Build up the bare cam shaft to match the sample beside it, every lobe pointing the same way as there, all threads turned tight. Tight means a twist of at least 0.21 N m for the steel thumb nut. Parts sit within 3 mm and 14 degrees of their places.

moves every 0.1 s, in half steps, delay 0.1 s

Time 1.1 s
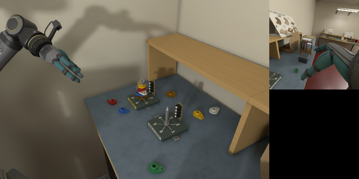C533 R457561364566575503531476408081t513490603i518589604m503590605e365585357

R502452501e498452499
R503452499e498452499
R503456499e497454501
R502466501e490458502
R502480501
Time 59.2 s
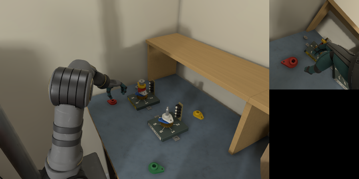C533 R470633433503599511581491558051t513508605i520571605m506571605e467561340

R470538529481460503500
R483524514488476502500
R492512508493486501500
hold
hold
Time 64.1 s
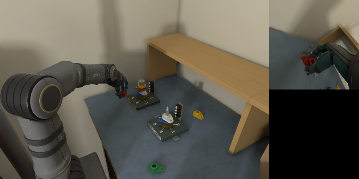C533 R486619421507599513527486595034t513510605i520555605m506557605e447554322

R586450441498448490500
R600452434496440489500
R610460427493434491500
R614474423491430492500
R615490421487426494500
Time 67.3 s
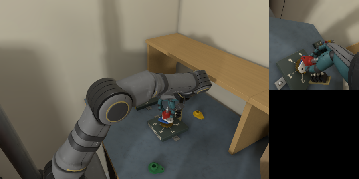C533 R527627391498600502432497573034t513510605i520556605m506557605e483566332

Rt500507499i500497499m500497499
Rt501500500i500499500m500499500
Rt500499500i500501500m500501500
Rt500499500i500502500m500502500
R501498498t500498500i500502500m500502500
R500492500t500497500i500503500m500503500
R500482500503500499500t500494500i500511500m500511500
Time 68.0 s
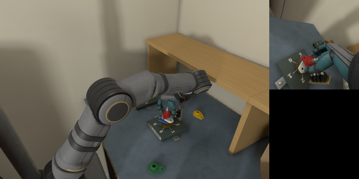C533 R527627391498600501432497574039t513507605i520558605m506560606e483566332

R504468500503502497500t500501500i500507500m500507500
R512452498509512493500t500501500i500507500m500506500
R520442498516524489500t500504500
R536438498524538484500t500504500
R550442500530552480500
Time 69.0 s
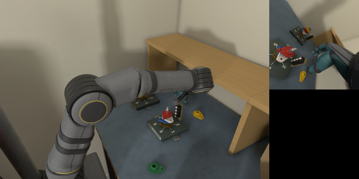C533 R546613394523594525479480596047t513509605i520569605m506569606e475560326

R586596533518552519500
R573604533518540525500e572550529
R563602530518528529500
R548586525517518527500
R536566518516510524500
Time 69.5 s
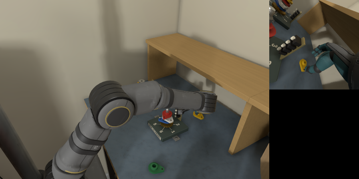C533 R563635401515594531516467593047t513509605i520569605m506569606e489571331

R521540511513506516500
R513522506509502510500
hold
hold
R500500500
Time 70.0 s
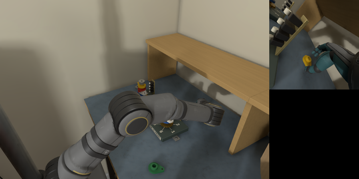C533 R566640403508593536521463590047t513509605i520569605m506569606e495576331

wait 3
R500502504497500501500
R502506510496498500500
R505514519488498502500
R507518525483498504500
R506520522479498504500
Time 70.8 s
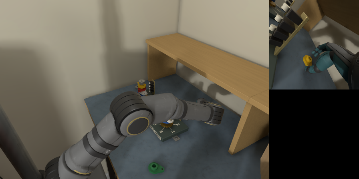C533 R567642405507594533520467592047t513509605i520569605m506569606e496578334

R504518515476500505500
R501514507481500505500
R501508503486500503500t500503500i500497500m500497500
R499508502493500501500t500505500i500495500m500495500
Rt500505500i500495500m500495500
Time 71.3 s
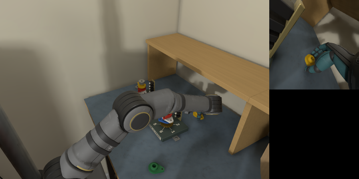C533 R567645407504598519521481596045t513510605i520567605m506567606e496581340

Rt500505500i500495500m500494500
Rt500505500i500495500m500494500
Ri500495500m500494500
R502504501t500505500i500495500m500494500
Rt501500500i500495500m500499499
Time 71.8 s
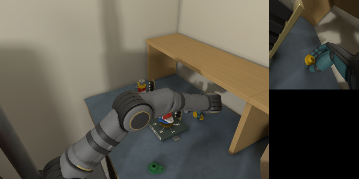C533 R567645407504598518521482596034t512513605i520559605m506559606e496581340

Ri500494500
Rt500505500i500499500m499497499
R499504497t500510499i499498499m499494499
R499504493500504500500t501513498i499497498m500493498
R496504485500508500500m500494498
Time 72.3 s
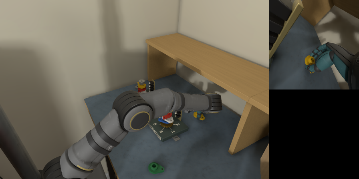C533 R567645407504598518522482596029t513515605i520555605m505557605e496581340

R494504469500516500500t501512498i499495499m500492498
R489502454502524501500
R486502442502530501500m500492498
R484504436500532500500
R485504435500534500500
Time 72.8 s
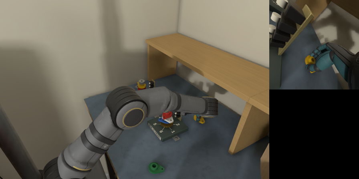C533 R565645400507598518535481592028t513516604i520555605m506557605e490572335

R485504435499534502500
R484504432499534502500
R484504432499534502500
R485504435498532499500
R487504440500530500500
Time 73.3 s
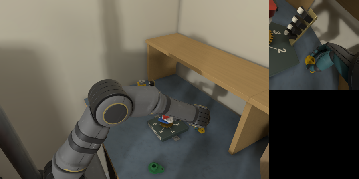C533 R562645386511598516557481580028t513516604i520555605m506557605e481564329

R488504451499524502500
R492504464499518502500
hold
hold
hold
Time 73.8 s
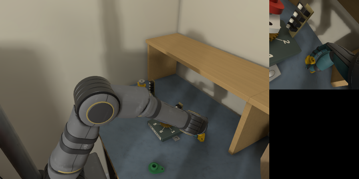C533 R560645378513598514568481571028t513516604i520555605m506557605e477562327

hold
Rt500505499i500498499m500496499
Rt501500500i500499500m500499500
Rt500499500i500501500m500501500
R501502498t500499500i500502500m500502500
R501500498t500498500i500503500m500502500
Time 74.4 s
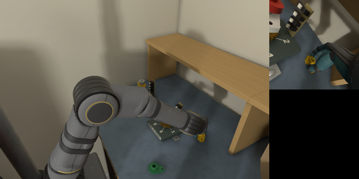C533 R560645378513598513568482571030t513515604i520557605m506559605e477562327

R501496498t500496500i500503500m500503500
R500488500t500490500i500511500m500511500
R500482500500498500500t500496500i500505500m500505500
R500478500495492502500t500495500i500508500m500507500
R503480499489482506500t500492500i500510500m500508500
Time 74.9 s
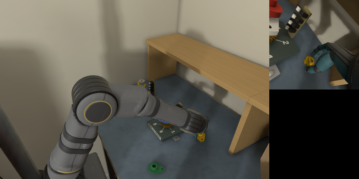C533 R560642378512598513567482572045t513508604i520565605m506567606e476561327

R503484497483468508500t500489500i500513500m500512500
R503490493481454509500t500493500
R502494490483444510500t500498500i500505500
R503498488485438509500
R502498490491442507500
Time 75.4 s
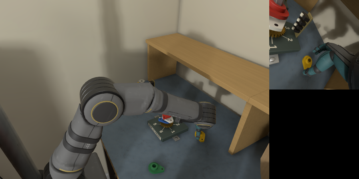C533 R560640376503600503540496592067t513500604i520579605m506579606e482565329

R502500490493452506500
R501498494496468505500
R502500496498480504500
hold
hold
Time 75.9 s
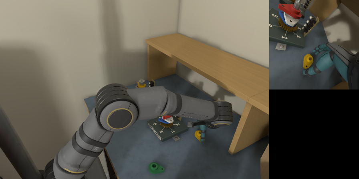C533 R560640375500600500516500599067t513500604i520579605m506579606e488569329

R500500500500500500500
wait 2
R502504501500494500500
R504508502502488501500
R505518504503478499500
R505524504504474500500
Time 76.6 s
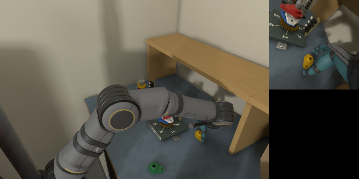C533 R560641375500600500512500599067t513500604i520579605m506579606e490570329

R503526503503478499500
R504524502502486501500
R502516501
R501512498t500503500i500498500m500498500
R500506500t500505500i500496500m500495500
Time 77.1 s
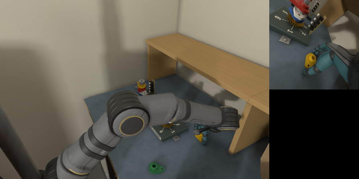C533 R561646376499600502499498600067t513500604i520579605m506579606e493574329

Ri500496500
R500504500t500506500i500496500m500495500
Rt500506500i500496500m500495500
Rt500506500i500496500m500495500
Rt500506500i500496500m500495500
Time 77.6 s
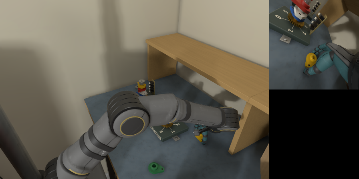C533 R561646376500600502499498600057t513503604i520572605m506573605e493574329

Rt500506500i500495500m500495500
Rt500506500i500495500m500495500
Rt500502500i500495500m500495500
Ri500501500m500495500
R500502500t500507501i500499500m499498500
R501496498t500512500i499496499m499497499
R496480498502506496500t501516499i499494499m500495499e481484503
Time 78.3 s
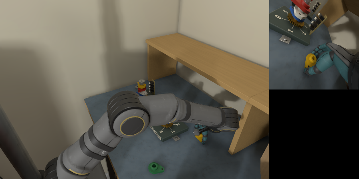C533 R561646376500600502499498600051t513505604i520568606m505569605e493574329

R492460499505516493500e463466499
R483434499507532488500i500493500m500493499
R477416499510548487500
R470408498512564488500t500513499
R466406498513576490500
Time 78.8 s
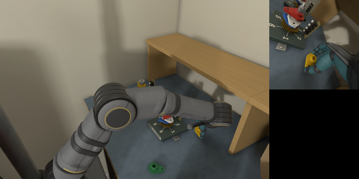C533 R558633376508599506524492597049t513507604i521568606m505569605e479563327

R464414502512582497500
R463424506513582501500
R466438509512578503500
R467448510511574505500
R468458513510572507500
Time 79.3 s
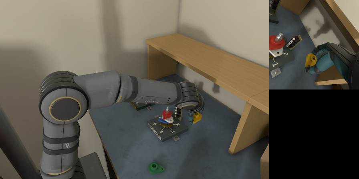C533 R551618377513599508570485569049t513507604i521568606m505569605e458555322

R467466516510572507500
R466472518509574508500
R465478520509578508500
R465482522509582508500
R464490524508586508500
